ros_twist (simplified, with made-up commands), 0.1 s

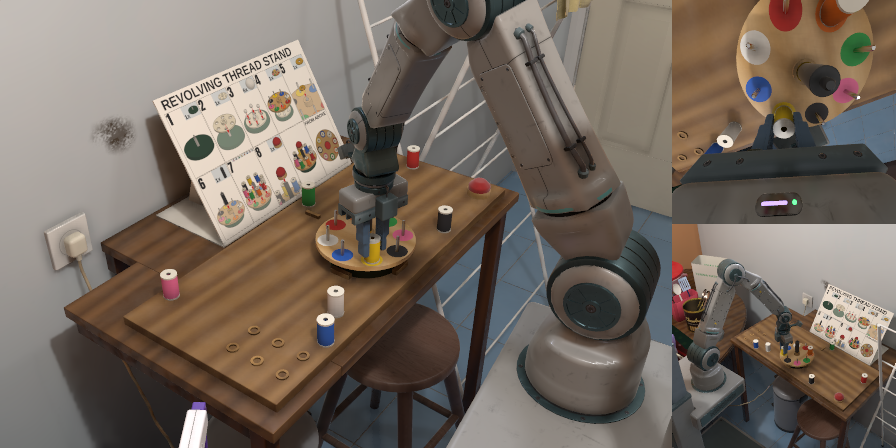R 450 -145 868, -1 -1 -100, -41 -91 1, 26. Camera -14 781 1580, 42 -73 -54, -86 -50 0

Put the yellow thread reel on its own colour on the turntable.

twist: {linear: {x: 0.000, y: 0.000, z: 0.000}, angular: {x: 0.00, y: 0.00, z: 0.00}}
gripper: {position: 0.000}
